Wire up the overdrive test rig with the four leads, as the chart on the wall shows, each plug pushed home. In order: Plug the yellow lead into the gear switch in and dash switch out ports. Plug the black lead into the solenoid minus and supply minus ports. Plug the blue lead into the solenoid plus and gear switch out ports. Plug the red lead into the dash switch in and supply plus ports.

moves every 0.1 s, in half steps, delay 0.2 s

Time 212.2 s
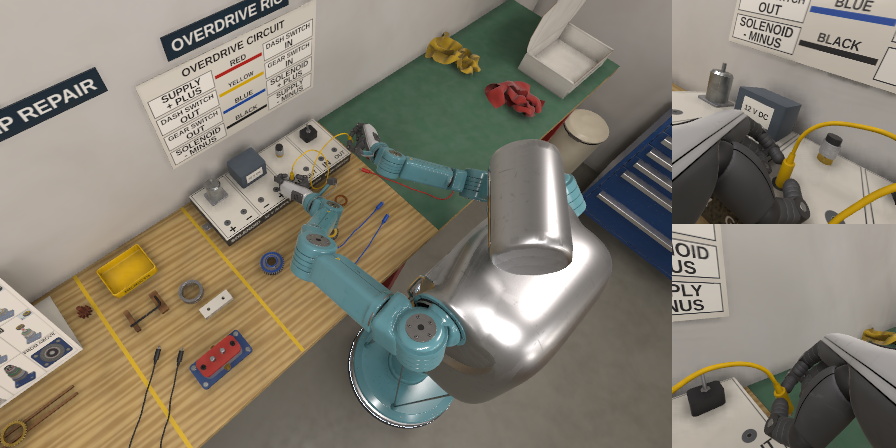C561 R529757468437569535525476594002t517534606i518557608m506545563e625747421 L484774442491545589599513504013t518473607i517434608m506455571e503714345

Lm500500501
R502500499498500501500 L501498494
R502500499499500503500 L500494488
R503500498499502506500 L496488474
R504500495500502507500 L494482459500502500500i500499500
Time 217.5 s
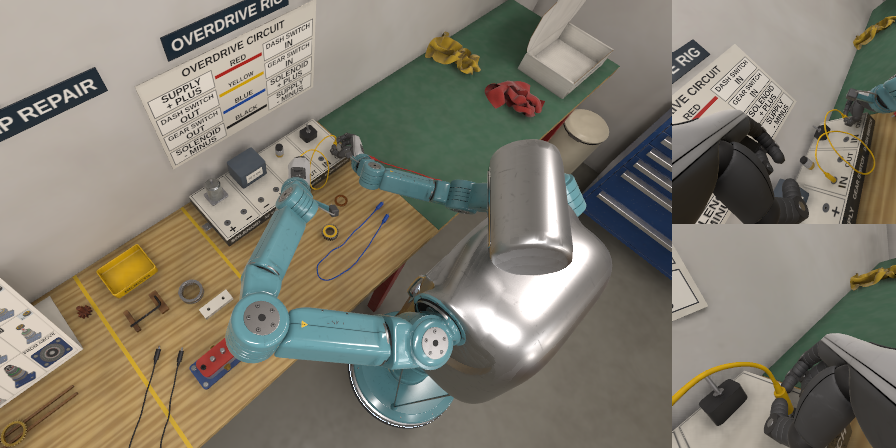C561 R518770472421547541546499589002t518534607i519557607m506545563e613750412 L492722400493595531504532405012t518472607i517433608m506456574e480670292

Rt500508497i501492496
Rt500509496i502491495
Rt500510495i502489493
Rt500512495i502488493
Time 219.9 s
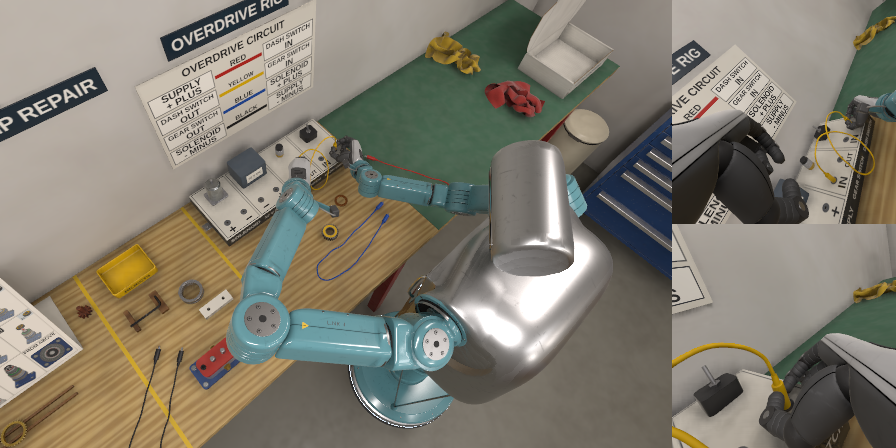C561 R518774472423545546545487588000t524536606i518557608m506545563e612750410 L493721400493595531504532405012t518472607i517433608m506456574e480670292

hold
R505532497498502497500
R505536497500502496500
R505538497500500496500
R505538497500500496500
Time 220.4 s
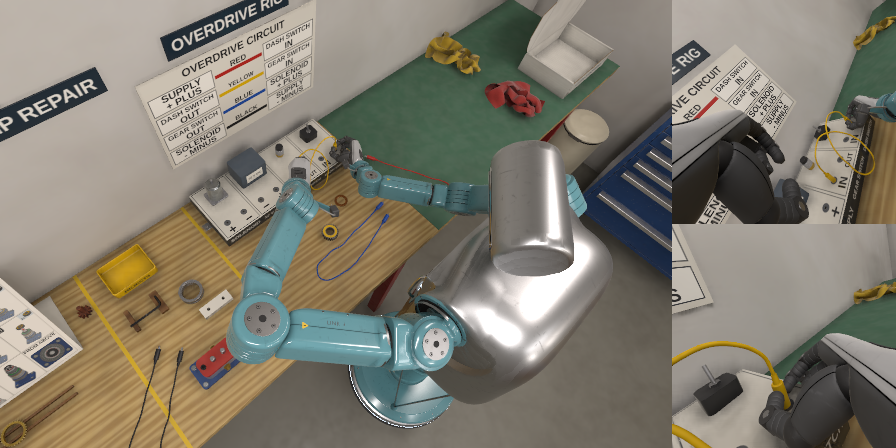C561 R518774472424545547545486588000t525536606i518557608m506545563e612750410 L493721400493595531504532405012t518472607i517433608m506456574e479670292

hold
hold
R505538497498500497500
R505540497500500496500
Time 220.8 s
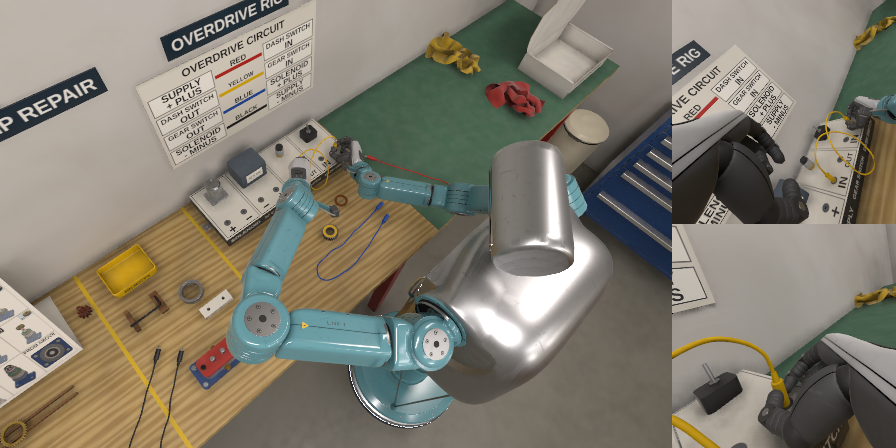C561 R518774472424545547545484588000t526537605i518558608m506545563e612750410 L493721400493595531504532405012t518472607i517433608m506456574e480670292

R505542497501502494500
R505542497
hold
hold
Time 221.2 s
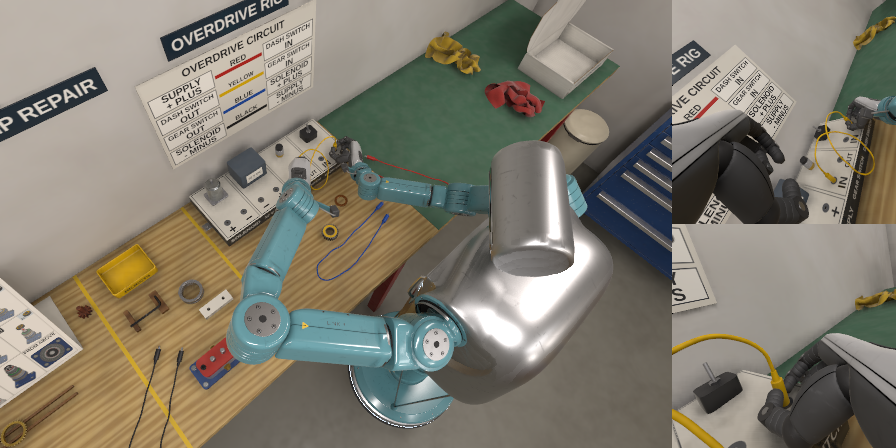C561 R518775472424544548545481587000t526538605i518558608m506545563e611750410 L493721400493595532504532405012t518472607i517433608m506456574e480670292

R504530500499500498500
R504520500500500500500
R502510499
R500502500t496514492i504484490e503498505
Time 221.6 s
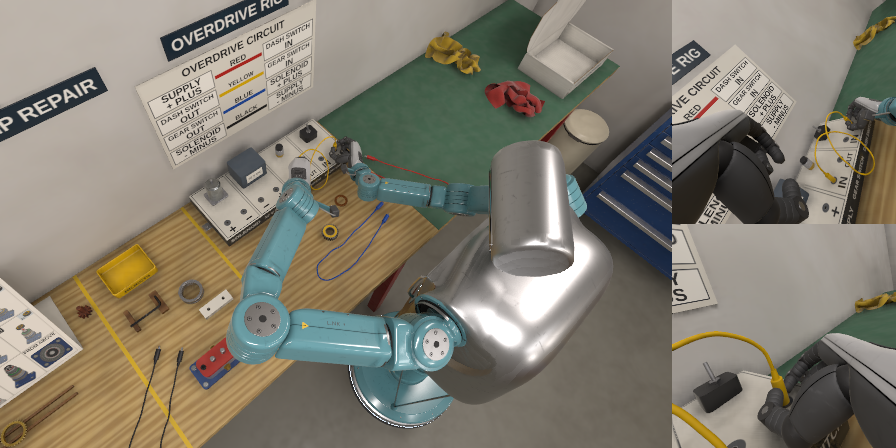C561 R518775472425544549545480587000t527538605i518558608m506545563e611750410 L493722400493595531504532405012t518472607i517433608m506456574e480670292

R500500500t498505497i501494497e501496506
Rt501500500i500500499
Rt501499500i500501500
Rt501498500i500501499
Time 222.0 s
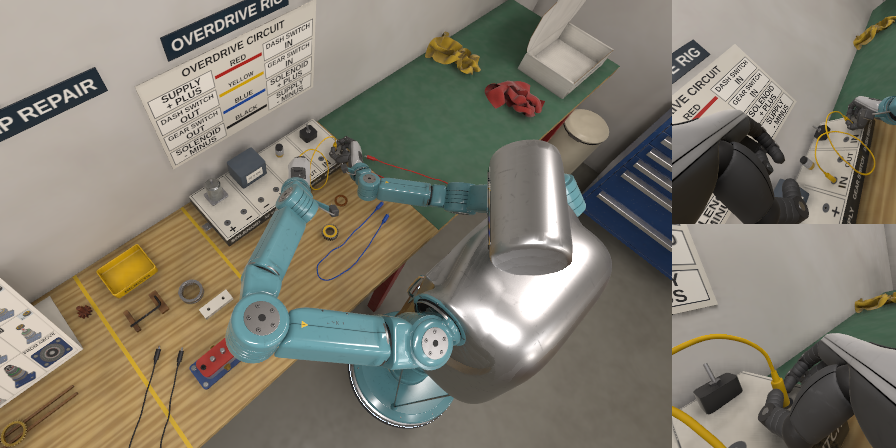C561 R518774472425544549545480587000t527537606i518559609m506545563e612750410 L492721400493595531504532405012t518472607i517433608m506456574e480670292

Rt500497500i500502500
Rt498494500i499506499m500500502
Rt496491501i499508499m500499506
Rt493494502i500505500m500498507
Rt493497501i500501500m500499507
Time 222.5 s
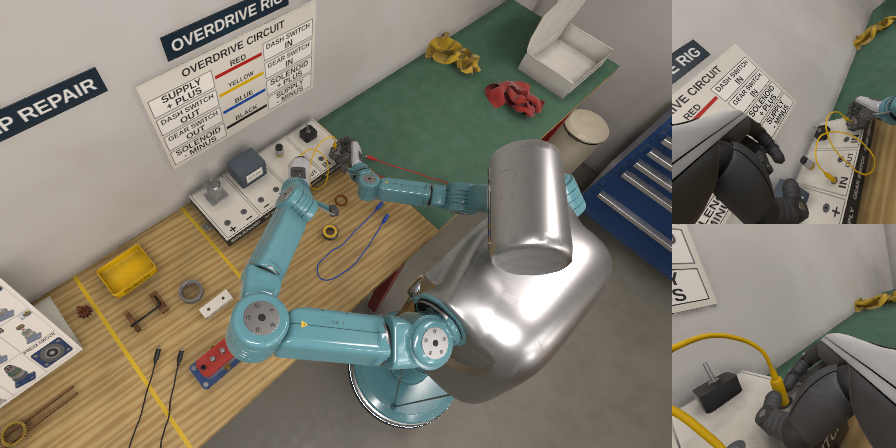C561 R518775472425544549545480587007t526532606i518563608m506545564e612750410 L492722400493595531504532405012t518472607i517433608m506456574e480670292

Rt495499500m500500505
Rt494500500m500501504
Rt494499500
R502504499t493499500
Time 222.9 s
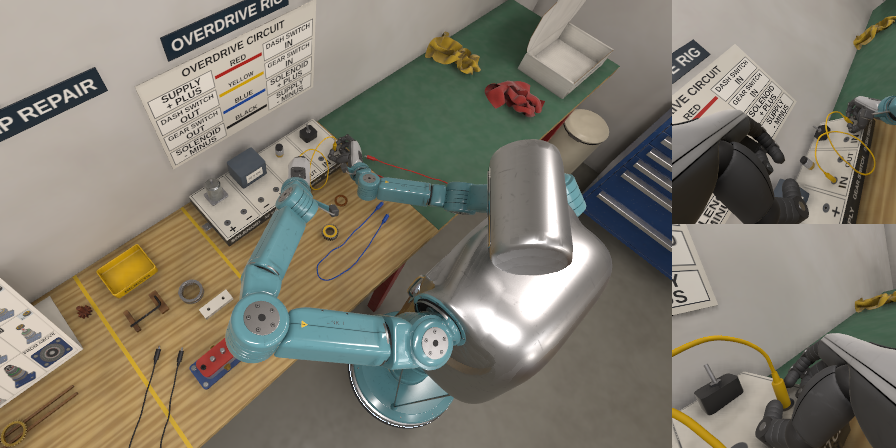C561 R518774472425544549545481587012t521528606i517566608m506543572e611749410 L492722400493595531504532405012t518472607i517433608m506456574e480670292

hold
R506504499t494499500
R513500494t494499500
R520490487
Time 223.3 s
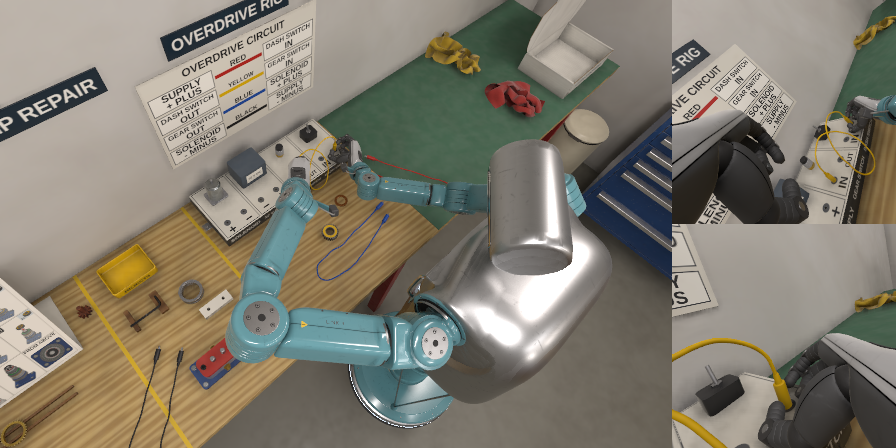C561 R517774472425544549545481587012t519528606i517566608m506544574e611749410 L492722400493595531504532405012t518472607i517433608m506456574e480670292

R528474481502498499500t495498500
R530452477508490490500
R529436475513480483500t503499500
R525434475514472477500t504500500e562492540
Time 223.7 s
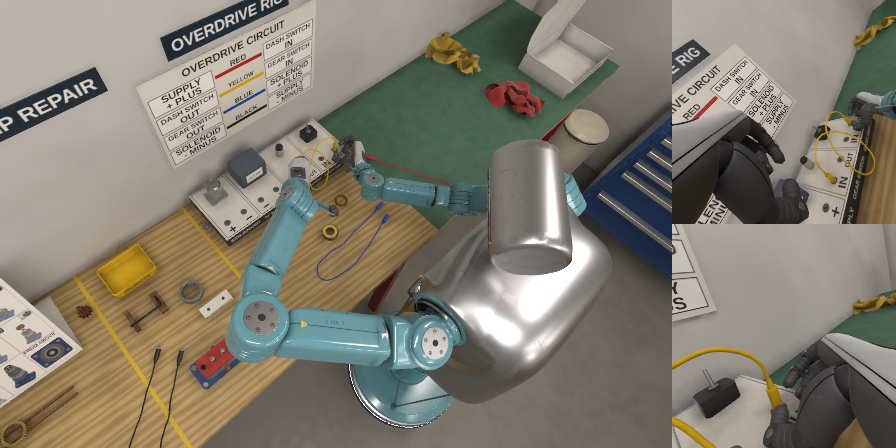C561 R522770469424544548544480588013t513527606i517566608m506544574e619752411 L492722400493595531504532405012t518472607i517433608m506456574e480670292

R520436479516472476500e554484546
R515442482516472476500t502501500e544478546
R511450484516472476500
R509454485516472476500
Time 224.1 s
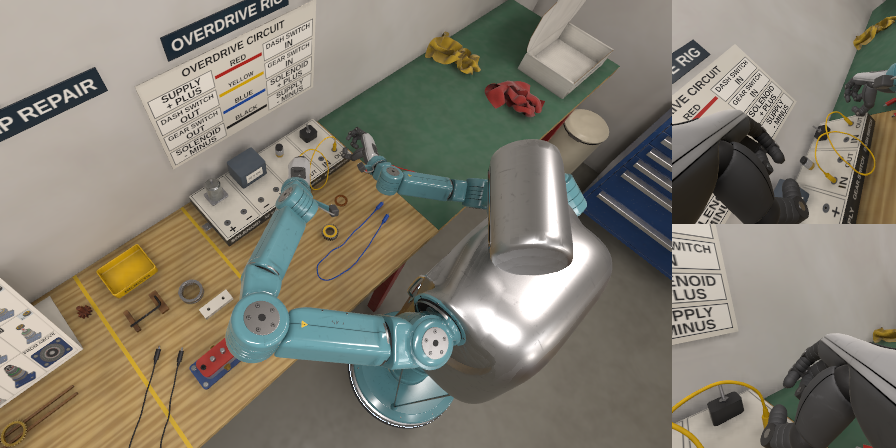C561 R527756464424552539523465591013t516527606i517566608m506544574e630750420 L492722400493595531504532405012t518472607i517433608m506456574e480670292

R511458487516472476500
R510462489514472477500
R508464490514472477500
R507468489514472477500
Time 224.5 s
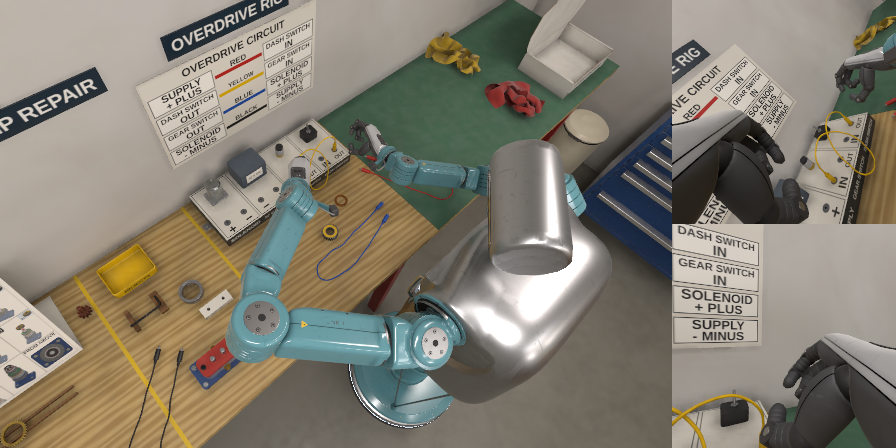C561 R529748461427560532500454589013t517527606i517566608m506544574e636745426 L492722400493595531504532405012t518472607i517433608m506456574e480670292

R507468489516472476500e525450541
R508470490516472476500
R508472490514472477500
R509476488513472476500
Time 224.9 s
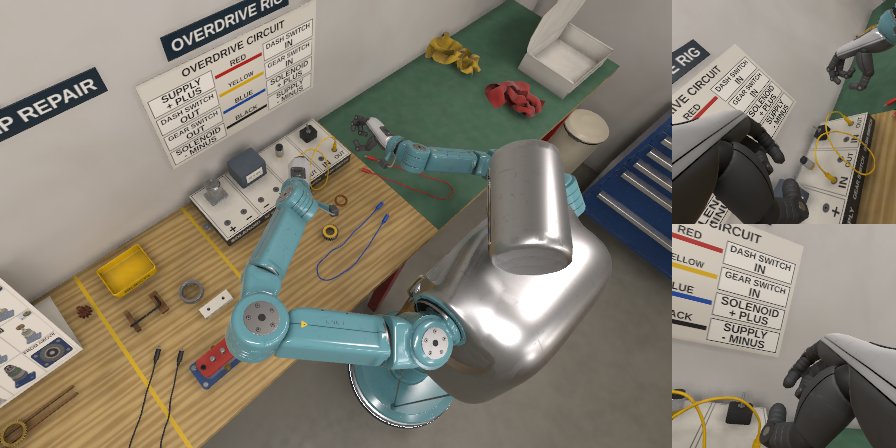C561 R531741458433570524471446579013t517527606i517566608m506544574e642734436 L492722400493595531504532405012t518472607i517433608m506456574e480670292

R507476489516472476500
R507476489516472476500
R510478489514472477500
R512478488514472477500
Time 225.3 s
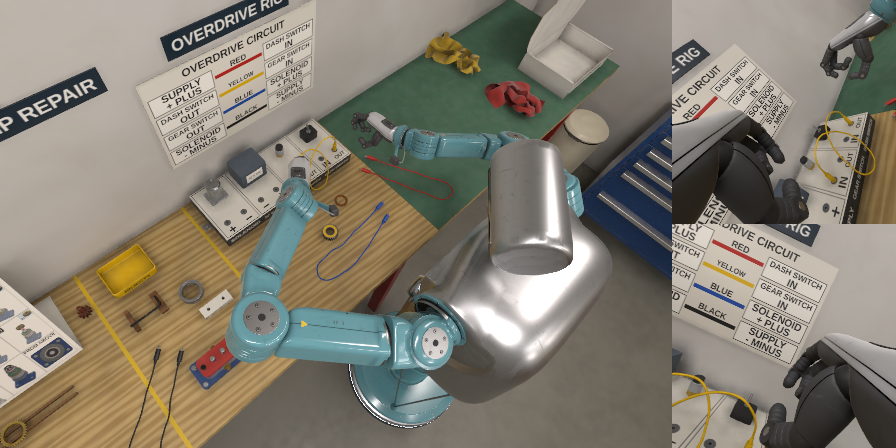C561 R533736455441578520450445567013t517527606i517566608m506544574e645726441 L492722400493595531504532405012t518472607i517433608m506456574e480670292

R512480488516472476500
R511480487516472476500
R512482485514472477500
R516484483514472477500
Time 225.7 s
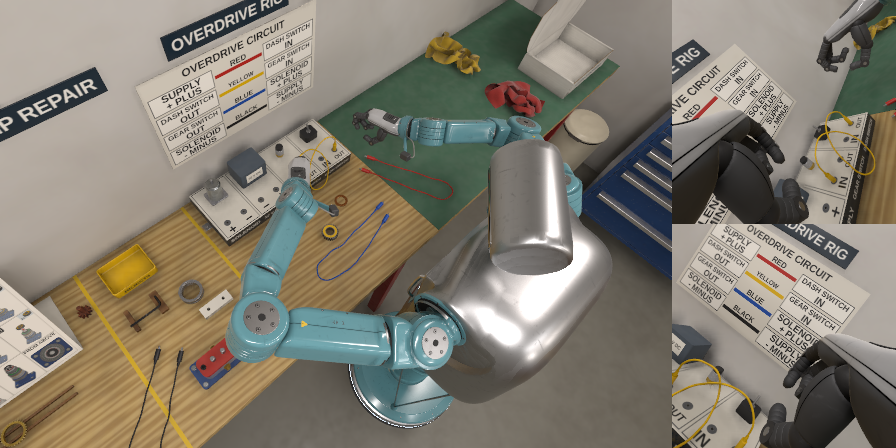C561 R535732453452586518427449546013t517527606i517566608m506544574e648714446 L492722400493595531504532405012t518472607i517433608m506456574e480670292

R519482481516472476500
R521480480514474477500
R520478479512478481500
R517478482509484485500e501464506
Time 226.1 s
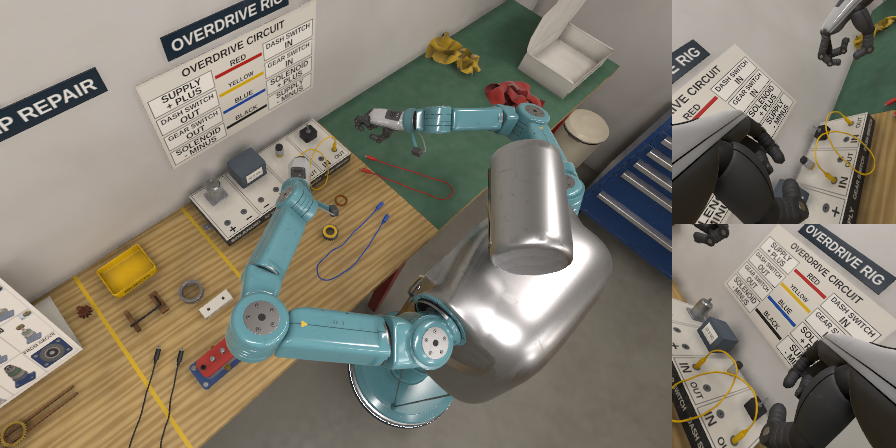C561 R539728449463591520412459524013t517527606i517566608m506544574e650705448 L492722400493595531504532405012t518472607i517433608m506456574e480670292

R512482488505488490500
R506490494
hold
R500500500502500499500
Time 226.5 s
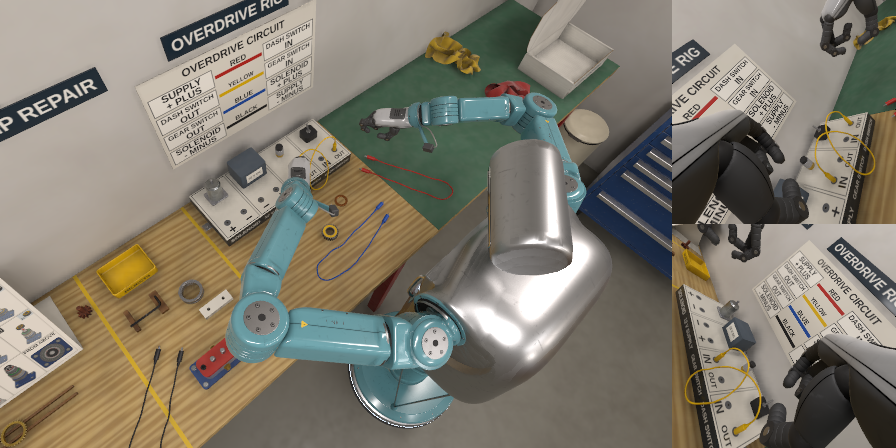C561 R543724446470593521406467512013t517527606i517566608m506544574e650700449 L492722400493595531504532405012t518472607i517433608m506456574e480670292

hold
R498498501500500500500
hold
R500500500
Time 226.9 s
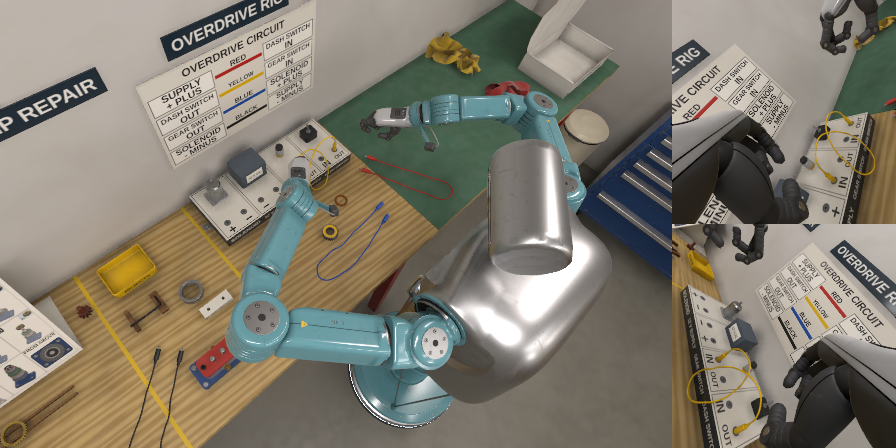C561 R543724446470593522406467511013t517527606i517566608m506544574e650700449 L492722400493595531504532405012t518472607i517433608m506456574e480670292

B500502500
B499507500
B499514500
B499522500
